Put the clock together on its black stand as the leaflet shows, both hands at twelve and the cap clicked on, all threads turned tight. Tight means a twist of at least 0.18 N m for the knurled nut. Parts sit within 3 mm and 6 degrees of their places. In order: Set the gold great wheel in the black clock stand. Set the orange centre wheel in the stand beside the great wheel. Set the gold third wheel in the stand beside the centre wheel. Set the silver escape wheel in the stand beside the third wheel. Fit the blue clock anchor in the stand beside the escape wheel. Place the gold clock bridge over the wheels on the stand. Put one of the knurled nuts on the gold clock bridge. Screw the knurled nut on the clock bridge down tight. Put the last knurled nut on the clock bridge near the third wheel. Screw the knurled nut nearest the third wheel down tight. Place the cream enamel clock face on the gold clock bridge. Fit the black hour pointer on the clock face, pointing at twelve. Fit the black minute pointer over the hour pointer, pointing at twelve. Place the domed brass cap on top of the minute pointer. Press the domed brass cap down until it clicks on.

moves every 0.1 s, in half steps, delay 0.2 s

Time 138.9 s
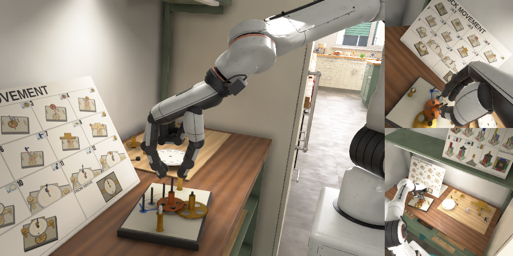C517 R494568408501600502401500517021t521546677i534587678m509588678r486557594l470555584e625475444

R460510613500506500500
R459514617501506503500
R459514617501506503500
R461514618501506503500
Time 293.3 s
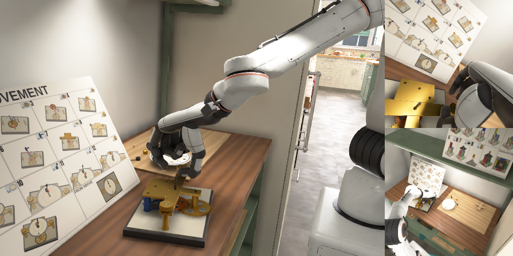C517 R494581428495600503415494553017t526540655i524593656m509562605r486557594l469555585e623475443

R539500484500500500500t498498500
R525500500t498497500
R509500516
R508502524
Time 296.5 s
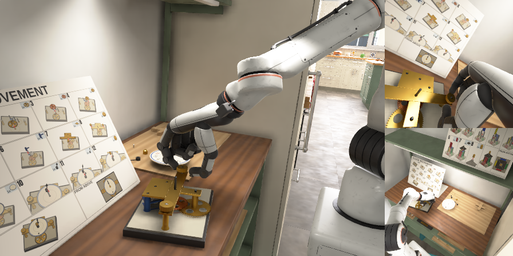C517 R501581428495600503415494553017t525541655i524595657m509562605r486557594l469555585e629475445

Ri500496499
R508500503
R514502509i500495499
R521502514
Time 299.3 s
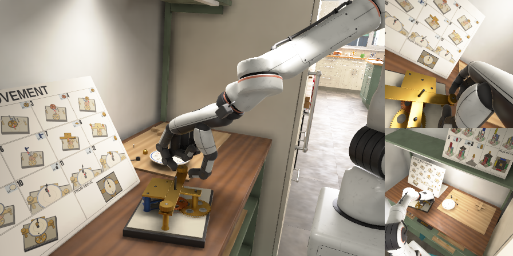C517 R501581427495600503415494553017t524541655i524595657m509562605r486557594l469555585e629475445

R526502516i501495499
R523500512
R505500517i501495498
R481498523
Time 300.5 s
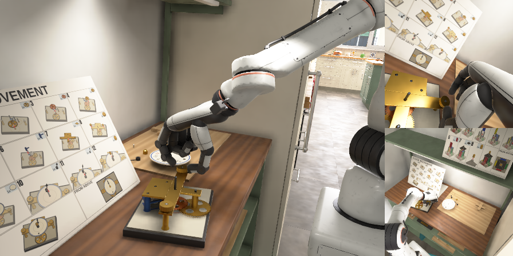C517 R499581432495600503415494553018t522538655i524593656m509562605r486557594l469555585e628475445

R481500487
R481500489t504507498
R501500485t502507498
R524498481t501506498
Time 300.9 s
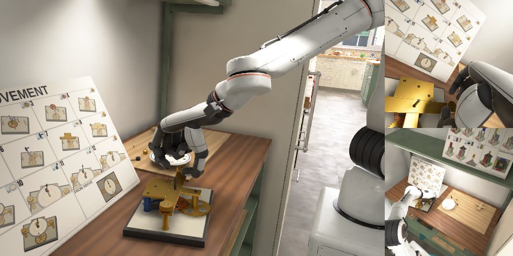C517 R495582428495600503415494553019t525537655i524593656m509562605r486557594l469555585e624475444

R539498480t499501500
R539498484t498498501
R525500500t498497501
R509500516
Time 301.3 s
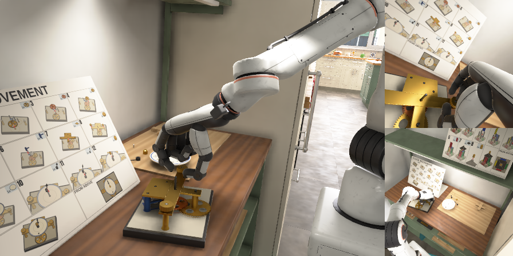C517 R499581424494600503416494553013t526543654i524593656m509562605r486557594l469555585e626475444

R508502526
R512502527i500497499
R510502519
Ri500496499
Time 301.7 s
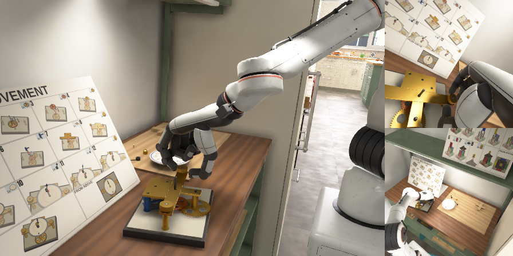C517 R501581427495600503415494553017t525541655i524596657m509562605r486557594l469555585e629475445

Ri500495499
hold
R508500503i500495499
R514502509i500495499
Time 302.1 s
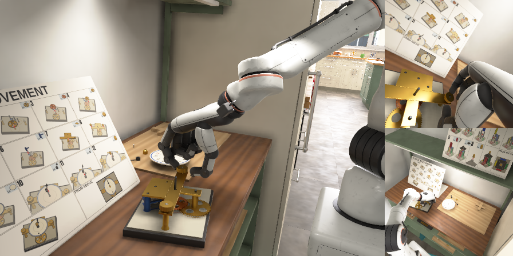C517 R501581429495600503415494553017t525541655i524595657m509562605r486557594l469555585e630475446

R521502514
R525502513i501494498
R524500511i501493498
R505500517
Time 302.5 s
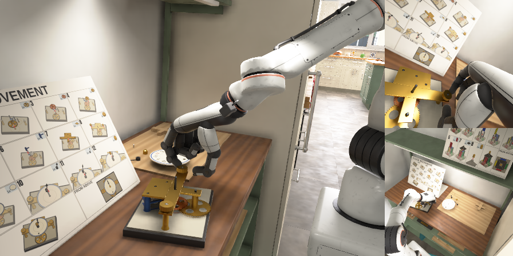C517 R503581430495600503415494553017t525541655i524595657m509562605r486557594l469555585e632475446

R483500524
R468500525i500498499
R468500518i500503500
R480498502i499504501
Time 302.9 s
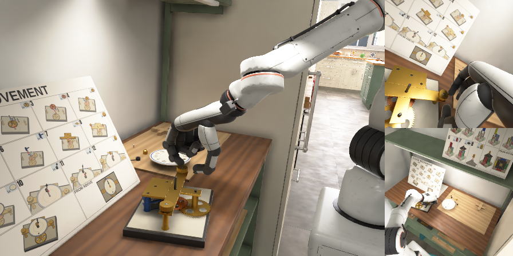C517 R502581434495600503415494553014t525541655i525589656m509562605r486557594l469555585e633475446

R498500487
R501498479
R495498477
R491498478t503503500
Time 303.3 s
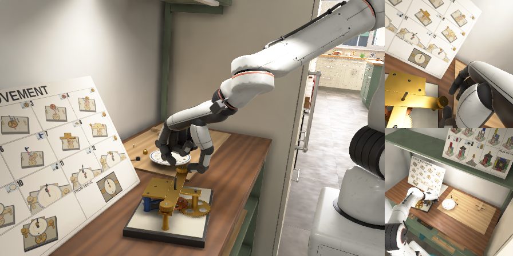C517 R499582434495600503415494553017t522539655i524592657m509562605r486557594l469555585e629475445

R485500482t504504499
R481500487t504506499
R482500491t503507498
R501500485
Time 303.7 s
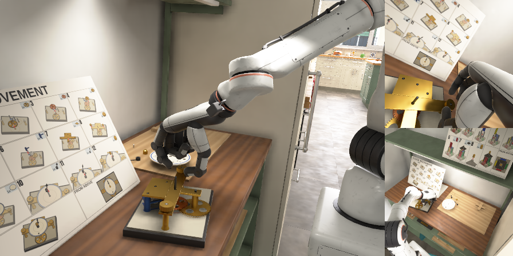C517 R496581429495600503415494553020t524536656i524593657m509562605r486557594l469555585e626475444

R524498479t500505498
R539498480t499502500
R539500486t498498501
R525500502
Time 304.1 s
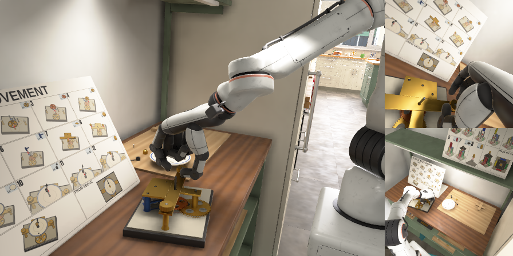C517 R497581425495600503416494553013t526543654i524593657m509562605r486557594l469555585e625475444

R509500516t499497500
R508502524
R513502528i500497499
R519502526
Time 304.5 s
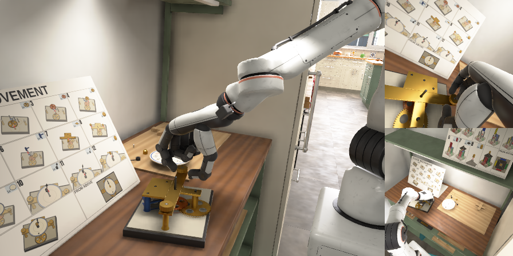C517 R500581425495600503415494553017t524541655i524595657m509562605r486557594l469555585e628475445

R522502521i501495498
R524502515
R523500512i501495498
R505500517i501495498
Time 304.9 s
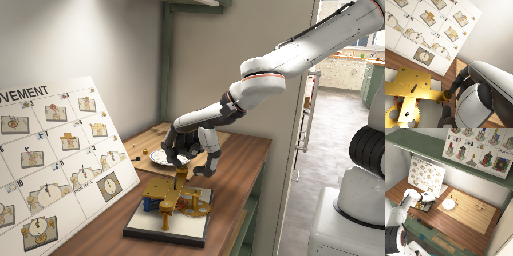C517 R504582431495600503415494553017t524540654i524595657m509562605r486557594l469555585e632475446

R483498524
R469500523i500499500
R468500518i499502501
R480500502
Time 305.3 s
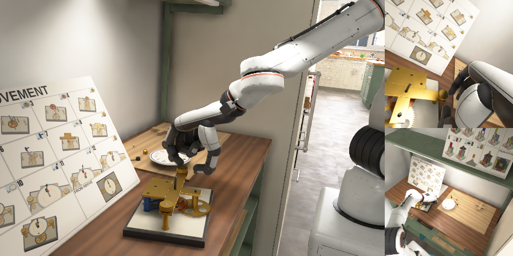C517 R502581434495600503415494553015t524540654i525590655m509562605r486557594l469555585e633475446

R498498487
R502498477t501502500
R496498475i500501500
R491498478t503503500
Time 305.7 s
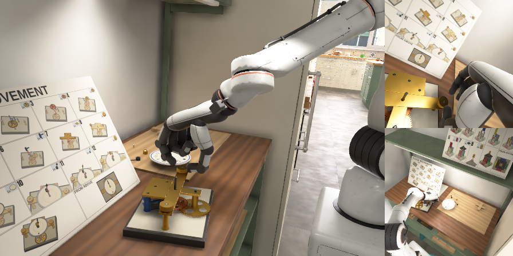C517 R499581434495600503415494553017t522539654i524592656m509562605r486557594l469555585e629475445

R486500485t504504500
R481500489t504506499
R482498490
R501500485t502508498
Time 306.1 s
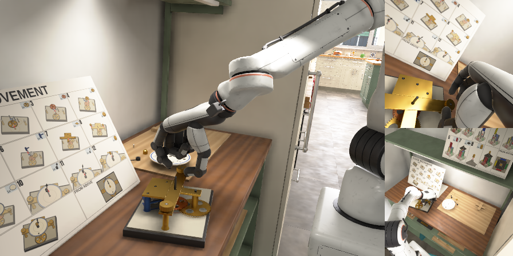C517 R496582429495600503415494553020t524536656i524593656m509562605r486557594l469555585e626475444

R524500479t500506498
R539498480t499502499
R539498484t498497500
R525500500t498496501
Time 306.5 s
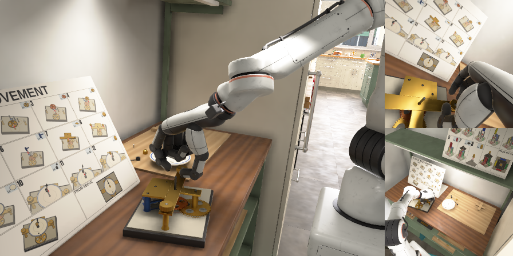C517 R497582425495600503416494553012t526544654i524593656m509562605r486557594l469555585e624475444

R509502516i500499500
R508502526
R512502527i500497500
R510502519
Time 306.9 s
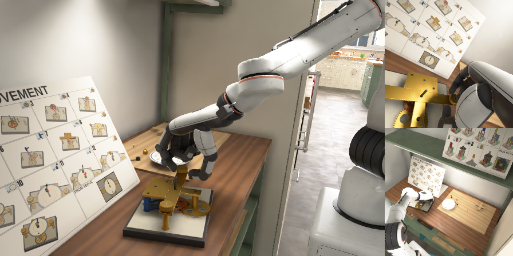C517 R500581425494600503415494553017t524541655i525595657m509562605r486557594l469555585e628475445

Ri500496499
Ri500495499
hold
hold
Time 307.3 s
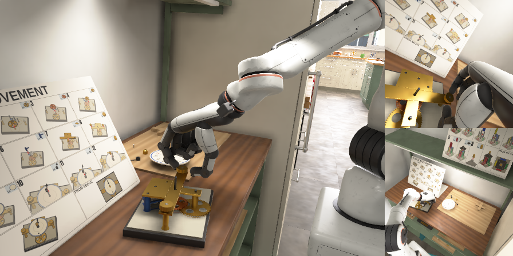C517 R501581429495600503415494553017t524540655i524595657m509562605r486557594l469555585e630475446

R514502509i500495498
R522504516
R526504516i500494498
R524502511
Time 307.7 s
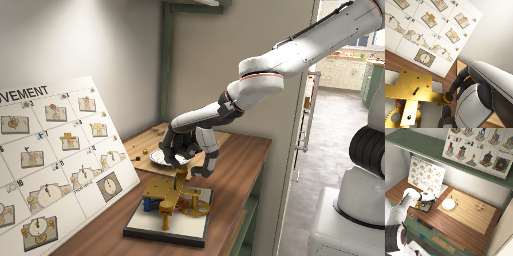C517 R502581429495600503415494553017t524540655i524595657m509562605r486557594l469555585e631475446

R505500517i500494498
R483500524
R469500523i500499499
R468500518i499503501
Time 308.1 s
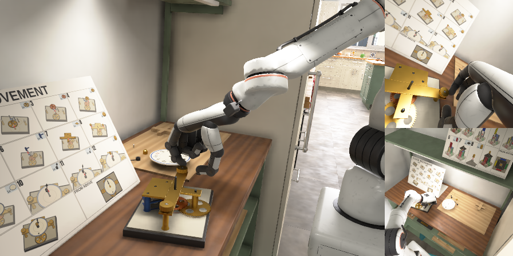C517 R504582433495600503415494553014t524540655i525589656m509562605r486557594l469555585e634475447

R482498502i499504501
R498500487
R500498477
R495498477t503502499
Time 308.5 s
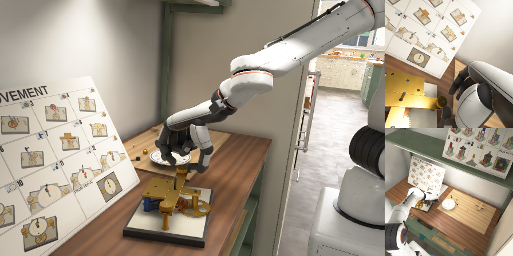C517 R499582435496600503415495553017t522539655i524592656m509562605r486557594l469555585e629475445

R490498480
R485500482t504505499
R481498487t504506499
R482498490t503507499
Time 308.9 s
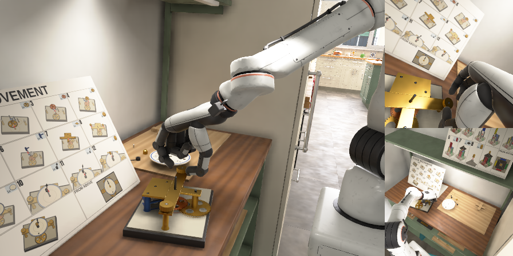C517 R497582430495600503415494553020t523536655i524593656m509562605r486557594l469555585e627475445

R501500485t502507498
R524500481t501506498
R539498480t499501499
R539498484t498498501
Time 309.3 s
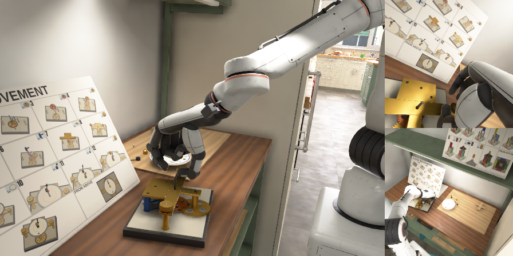C517 R495582427495600503415494553014t527543654i524593656m509562605r486557594l469555585e623475443

R525500500t498497501
R509500516
R508502526t499499500
R513502528i500497499
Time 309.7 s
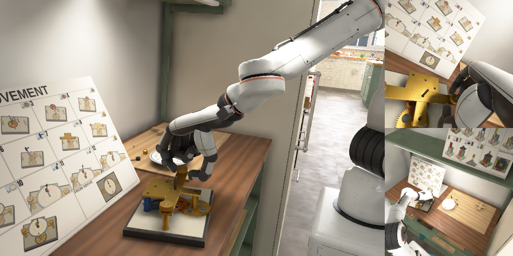C517 R500581424494600503415493553016t525541654i524595657m509562605r486557594l469555585e628475445

R519502526
R522502521
R524502515i501495499
R523502512
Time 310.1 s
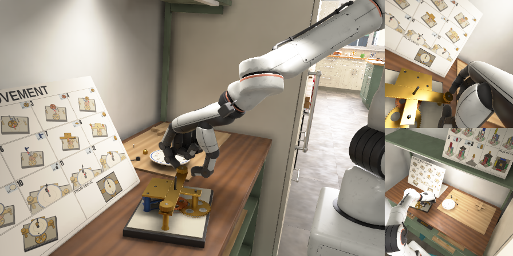C517 R502581430495600503415494553017t524541654i524595657m509562605r486557594l469555585e631475446

R505502517
R486500523i500496499
R483498517i500499500
Ri500502500
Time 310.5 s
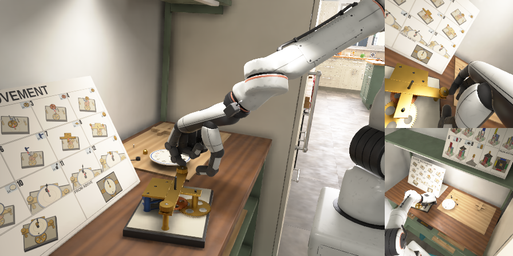C517 R504582432495600503415494553015t524541654i525591656m509562605r486557594l469555585e634475447

hold
hold
R487500508
R473500512
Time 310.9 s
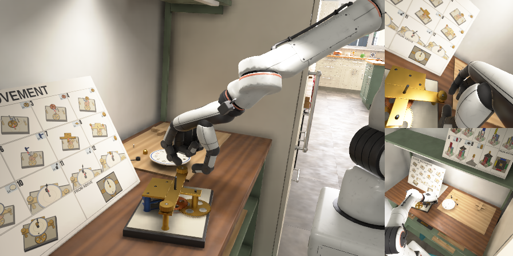C517 R502582434495600503415494553015t524541654i525592656m509562605r486557594l469555585e632475446

R480500502
R498500487
R501498479t502502500
R495500477
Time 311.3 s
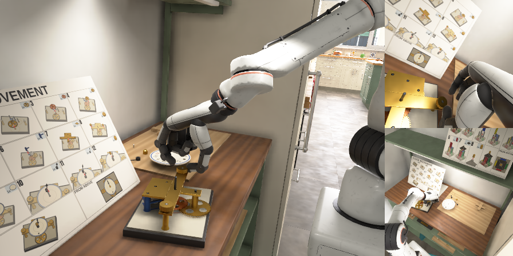C517 R499582435495600503415495553017t522539654i525593656m509562605r486557594l469555585e628475445

R491498478t504502500
R485498482t505504500
R481498487t506506499
R481500489
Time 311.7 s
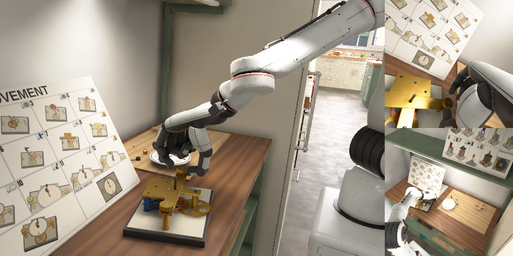C517 R497582430495600503415494553020t521536656i525593656m509562605r486557594l469555585e627475445

R501500485t503508498
R524500479
R539498480t499501499
R539498486t497498500
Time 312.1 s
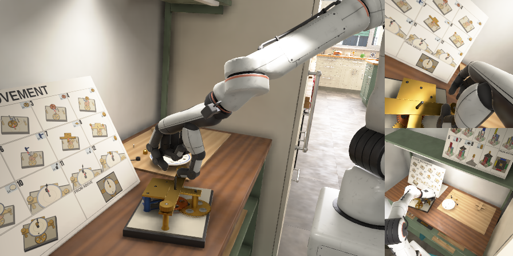C517 R495582427495600503415494553014t527543654i525593656m509562605r486557594l469555585e623475443

R525500500t497497501
R509500516
R508502526
R511502529500498500500i499499500
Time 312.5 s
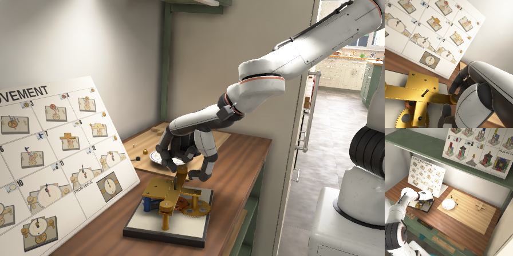C517 R500581424494600503415493553016t525541655i525594657m509562605r486557594l469555585e628475445

R505502529500480500500i498499500
R498502525501464498500
R495500515500462500500
R500498506499466502500
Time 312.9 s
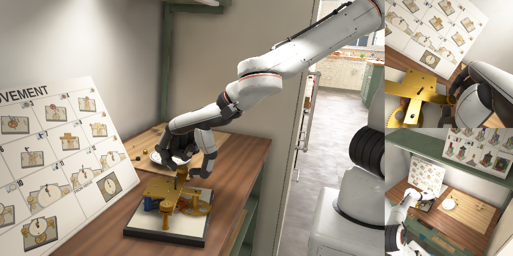C517 R500582428495600503410494543016t524540655i524593656m509562605r486557594l469555585e630475446

R503498503499470502500
R503498503499470502500
R503498503499470502500
R503496503499470502500
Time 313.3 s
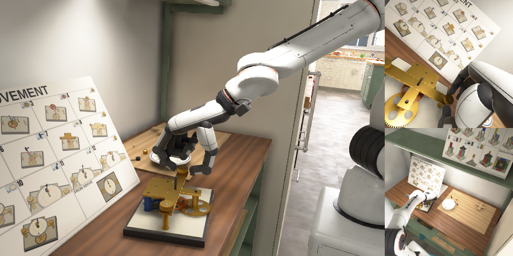C517 R500582430495600502402495518016t524540655i524593656m509562605r486557594l469555585e634475447

R502498505499472502500
R501498504497474501500
R502500505498474499500
R502500505500474500500
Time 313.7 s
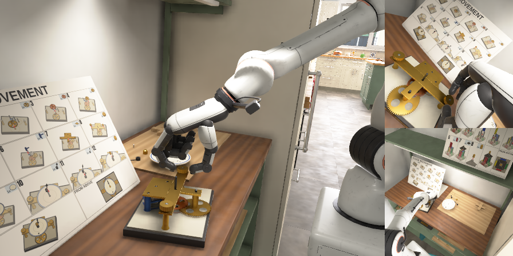C517 R500582429494600501400494496016t524540655i524593656m509562605r486557594l469555585e635475446

R502500505500474500500
R501500503497474501500
R501500503497474501500
R503502503500468500500
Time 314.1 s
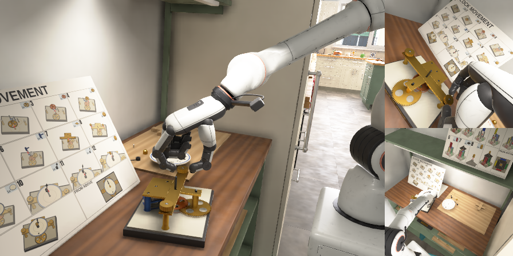C517 R499582430494600499403494477016t524540655i524593656m509562605r486557594l469555585e634475446

R503502503500462500500
R501500504498456499500
R503500503498456499500
R501500503500452500500
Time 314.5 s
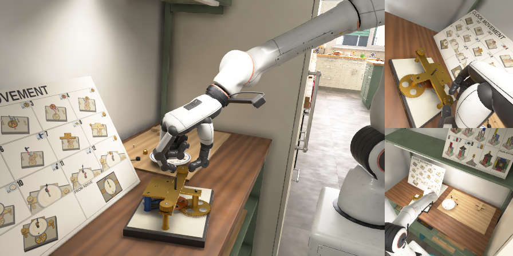C517 R499582429494600498410494457016t524540655i524593656m509562605r486557594l469555585e629475446

R502502501500436500500
R501504503501424498500
R503504503499428497500
R504502501499444496500
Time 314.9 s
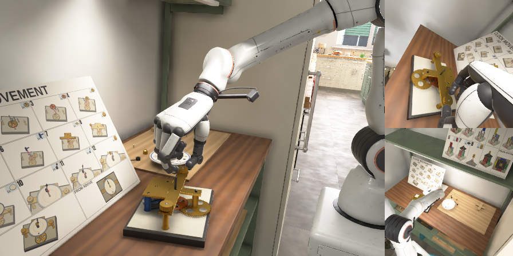C517 R499581429495600496440493420016t524540655i524593656m509562605r486557594l469555585e619476447

R506502502499466496500
hold
hold
hold
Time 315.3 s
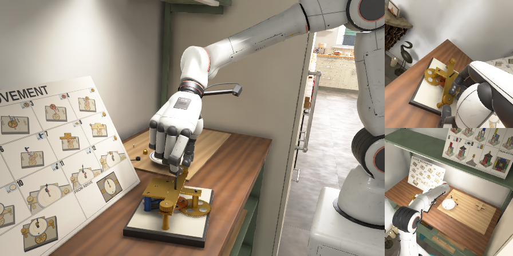C517 R499582429497600494471494405016t524540655i524593656m509562605r486557594l469555585e605479450

hold
hold
R502500501
hold
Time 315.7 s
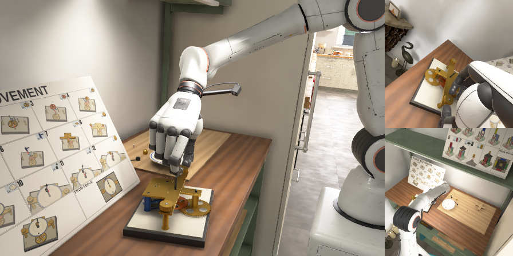C517 R499582429498600494470494405016t524540655i524593656m509562605r486557594l469555585e604479450

hold
hold
Rt500505499i501495500
hold
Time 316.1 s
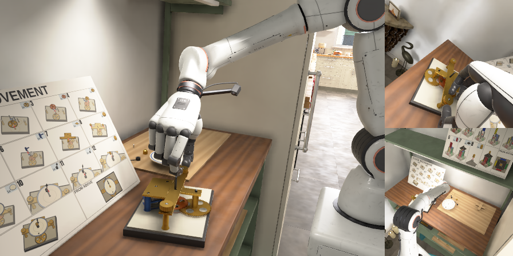C517 R499582429498600494470494405016t524540655i524593656m509562605r486557594l469555585e604479450

R506500502t500504500i501495500
R506500502499502502500t500502500i499500500
R505500504499520502500t501502499i501495498m500500499r500501498l501500499
R505500504500542500500t501508496i502489495m500499495r500500496l501501496
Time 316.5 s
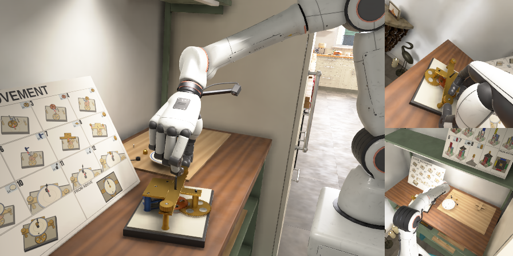C517 R499582429498600494470494405010t524544655i525589657m509562605r486557594l469555585e604479450

R505500504500564500500t502512494i503485493r500500496
R505500504499576502500m500500495r500500496l501501496
R507498505499572502500t503514495i502485494m500500495r500500496l501501497
R508498503501558503500r500500496l501501497
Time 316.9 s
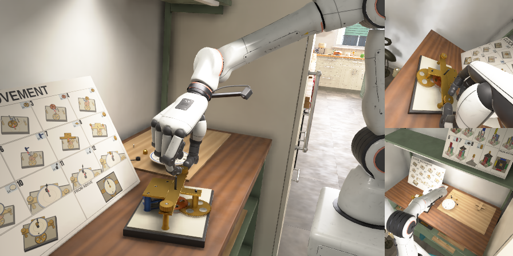C517 R499582429497600495438495421007t523546653i526587656m509561601r486557590l470556581e613477449

R506498502501552503500m500500496r500501496l500501497
R506500502501548503500m500500496r500501496l500501497
R506500502501540503500
R506500502501532503500t506514494m500501496r499501496l500501497
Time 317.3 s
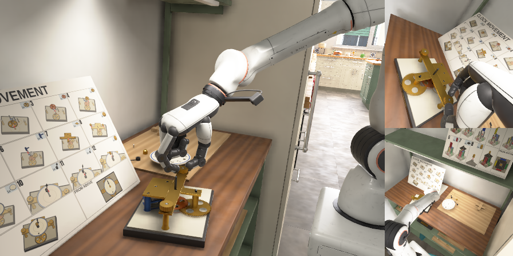C517 R499582429496600497411495454006t521546654i525586656m509561595r486558585l470558577e626475446

R505502504501528503500
R506502502501526503500
R506502500500526500500t506514494m500502498r500502498l500501499
R509502499500528500500
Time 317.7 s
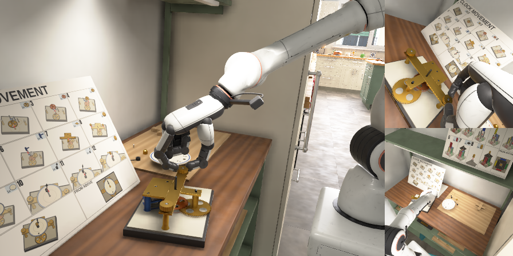C517 R499582430494600498403494477006t521546654i525585656m509562591r486558581l469559573e632475446

R509502499500528500500
R509502499500528500500
R509502499501528498500
R509502499501528498500t510514494i502488495r499501499
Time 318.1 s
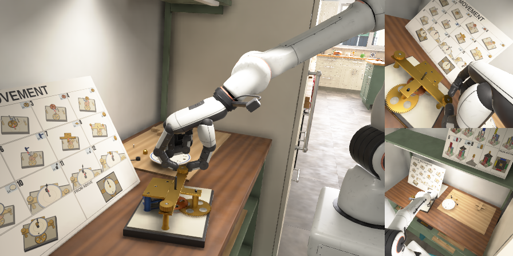C517 R499582430494600499400494497007t519547654i525585655m509564589r486560580l469560573e635475446

R509502499503528499500
R509502499503528499500
R509502499501530498500
R508504496501540498500
